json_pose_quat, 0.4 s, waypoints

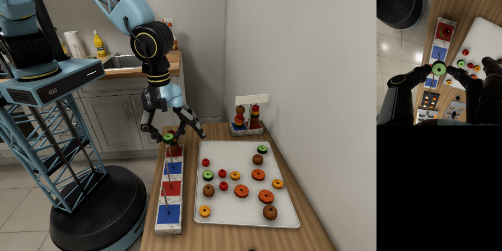R 662 -79 180, 0 0 -100, 84 53 0, 34, tips 0 -30 176, 30 105 171, 0 27 178, -30 105 171. Camera 922 -511 546, -33 76 -56, 93 35 -7
{"arm": {"position": [0.662, -0.079, 0.180], "rotation": [0.002, -0.482, -0.876, 0.001], "gripper": 0.034, "thumb": [0.000, -0.030, 0.176], "index": [0.030, 0.105, 0.171], "middle": [0.000, 0.027, 0.178], "ring": [-0.030, 0.105, 0.171]}}

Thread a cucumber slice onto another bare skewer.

{"arm": {"position": [0.661, -0.079, 0.132], "gripper": 0.018, "thumb": [0.000, -0.027, 0.175], "index": [0.030, 0.107, 0.170], "middle": [0.000, 0.022, 0.177], "ring": [-0.030, 0.107, 0.170]}}
